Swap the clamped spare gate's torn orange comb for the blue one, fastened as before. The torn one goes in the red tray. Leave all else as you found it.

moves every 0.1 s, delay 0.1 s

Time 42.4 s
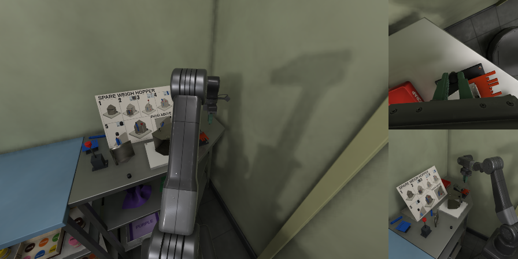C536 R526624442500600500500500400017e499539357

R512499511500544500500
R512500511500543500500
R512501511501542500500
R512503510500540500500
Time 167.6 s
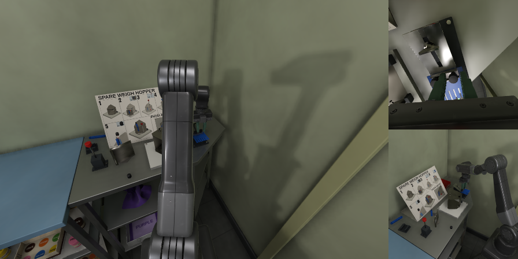C537 R511635428500600500598500519027e491534348

R500499499500474500500
R499499499500459500500
R499499499501447500500
R500499499501441500500
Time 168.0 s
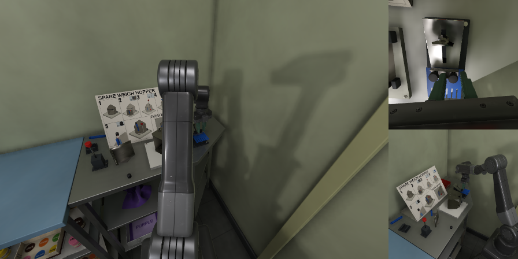C536 R511632428500600500579500562027e492531348

R500499498500440500500
R500499499500440500500
R499499499500441500500
R499499499500441500500
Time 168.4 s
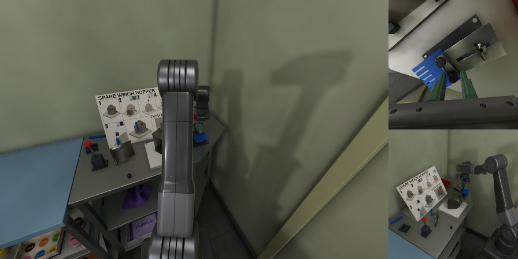C536 R511632428500600500501500600027e492531348

R499499499500440500500
R500500499500440500500
R500500499500440500500
R500499499501441500500
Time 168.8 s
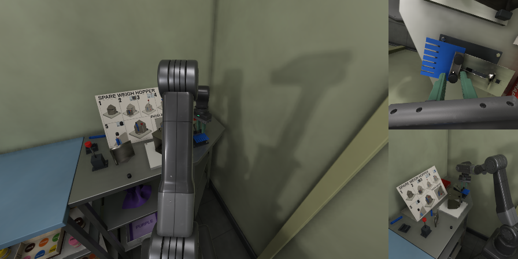C537 R511635428500600500423500563027e491534348

R500498499501441500500
R500499498500440499500
R500499499500440499500
R499499499500440500500
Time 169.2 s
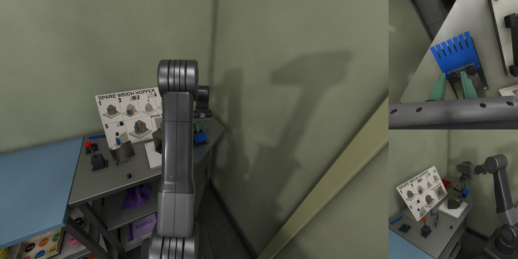C537 R511635428500600500402500479027e491533348

R499499499500441500500
R500499499500441500500
R500499499501440500500
R500499499501440500500
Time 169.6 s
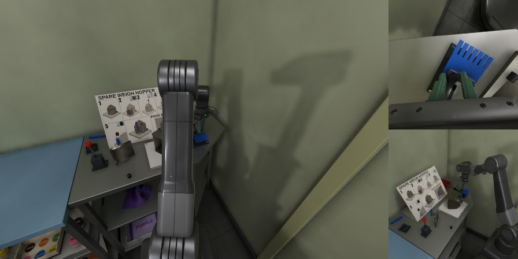C537 R511634428500600500455499411027e491534348

R499499499500441500500
R499499499500441500500
R500500499501440500500
R500499499501440500500
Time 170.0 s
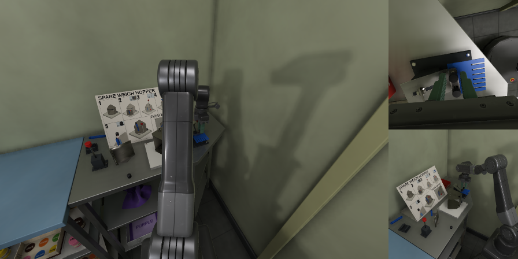C536 R511632428499600500543500409027e492531348

R500499499500443499483
R499499499500453499500
R499499499500466500500
R500499499500482500500
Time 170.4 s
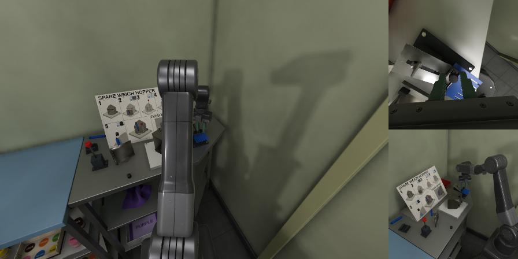C536 R511632428500600500594500465023e492531348

hold
hold
R500499499501500500493
hold
